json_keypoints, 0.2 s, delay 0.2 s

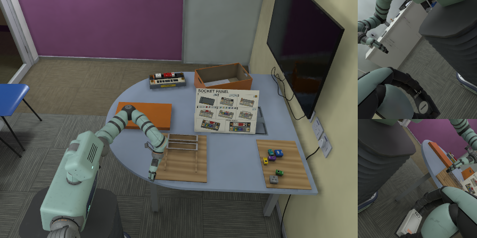R 382 -223 130, 0 1 -100, -17 99 1, 38, tips 12 13 104, 20 63 105, 5 63 105. L 384 217 132, -1 1 -100, 17 98 0, 38, tips 13 -14 104, 19 -65 105, 5 -65 105. Base. Camera 548 -700 1419, -3 73 -68, 100 5 2
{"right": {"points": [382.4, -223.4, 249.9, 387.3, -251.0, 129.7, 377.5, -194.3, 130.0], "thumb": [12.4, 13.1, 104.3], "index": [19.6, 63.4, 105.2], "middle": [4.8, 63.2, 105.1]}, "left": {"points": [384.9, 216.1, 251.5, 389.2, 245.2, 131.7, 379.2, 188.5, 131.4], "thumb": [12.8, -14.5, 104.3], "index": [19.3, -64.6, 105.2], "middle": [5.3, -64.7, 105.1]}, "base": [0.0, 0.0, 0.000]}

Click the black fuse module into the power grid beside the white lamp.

{"right": {"points": [379.6, -221.4, 251.4, 383.6, -242.1, 131.4, 376.3, -200.1, 131.5], "thumb": [15.2, 50.2, 90.4], "index": [17.7, 43.9, 100.1], "middle": [4.4, 43.8, 98.0]}, "left": {"points": [382.2, 218.2, 252.3, 385.5, 239.6, 132.3, 378.1, 197.4, 132.2], "thumb": [16.0, -50.9, 90.2], "index": [17.8, -44.6, 100.3], "middle": [4.6, -44.7, 98.1]}, "base": [-41.5, 38.0, -0.033]}
